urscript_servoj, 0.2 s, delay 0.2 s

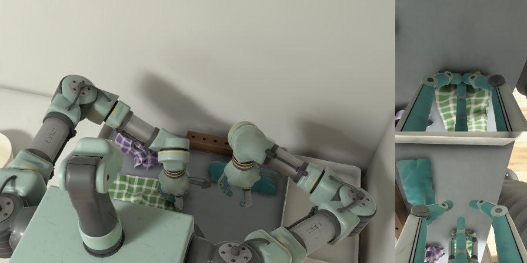R joints 65 42 -70 119 118 -125 -34, 421 -187 99, 0 0 -100, -87 49 0, 36, tips 0 -26 146, 23 13 147, -22 13 147. L joints 88 8 -119 101 -118 73 -75, 415 -5 11, 0 0 -100, -88 -48 0, 2, tips 0 11 140, 7 -3 139, -8 -4 139. Torso joints 386. Camera -302 -239 1205, 63 15 -76, 24 -97 0
servoj([1.1260, 0.7319, -1.2292, 2.0808, 2.0655, -2.1867, -0.5926]) # right
rq_move(190) # right
set_thumb([0.000, -0.026, 0.146]) # right
set_index([0.023, 0.013, 0.147]) # right
set_middle([-0.022, 0.013, 0.147]) # right
servoj([1.5444, 0.1338, -2.0813, 1.7666, -2.0671, 1.2676, -1.3167]) # left
rq_move(251) # left
set_thumb([0.000, 0.011, 0.140]) # left
set_index([0.007, -0.003, 0.139]) # left
set_middle([-0.008, -0.004, 0.139]) # left
set_torso([0.386])

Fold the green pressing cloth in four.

rq_move(191) # right
servoj([1.5390, 0.1436, -2.0878, 1.7701, -2.0745, 1.2603, -1.3161]) # left
rq_move(255) # left
set_thumb([0.000, -0.002, 0.135]) # left
set_index([-0.008, 0.005, 0.130]) # left
set_middle([0.009, 0.005, 0.130]) # left
